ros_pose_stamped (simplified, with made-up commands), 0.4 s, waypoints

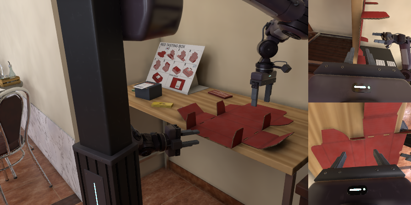R 481 -275 112, -7 1 -100, -96 26 7, 85. L 251 -104 8, 82 -57 -6, 7 -2 100, 32. Base. Camera -561 -536 481, 75 58 -33, 59 -80 -6
right_pose: {position: {x: 0.4808, y: -0.2746, z: 0.1119}, orientation: {x: 0.608, y: -0.793, z: -0.027, w: 0.023}}
right_gripper: {position: 0.0850}
left_pose: {position: {x: 0.2507, y: -0.1036, z: 0.0082}, orientation: {x: 0.643, y: 0.344, z: 0.307, w: 0.611}}
left_gripper: {position: 0.0322}
base: {forward: 0.0000, left: 0.0000, turn_left: 0.000}

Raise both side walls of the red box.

right_pose: {position: {x: 0.4649, y: -0.2866, z: 0.1098}, orientation: {x: 0.547, y: -0.836, z: -0.041, w: -0.005}}
right_gripper: {position: 0.0689}
left_pose: {position: {x: 0.2508, y: -0.0796, z: 0.0193}, orientation: {x: 0.615, y: 0.440, z: 0.270, w: 0.596}}
left_gripper: {position: 0.0362}
base: {forward: 0.0001, left: 0.0001, turn_left: 0.000}
